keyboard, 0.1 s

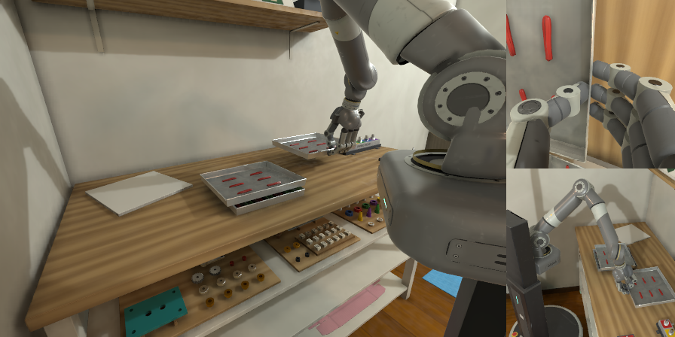R 323 241 925, -15 95 27, 48 31 -82, 0, tips 0 -12 175, 30 8 178, 0 8 177, -30 8 178. Base. Camera 332, -1 32 95, 100 3 0

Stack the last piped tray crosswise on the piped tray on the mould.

> r2
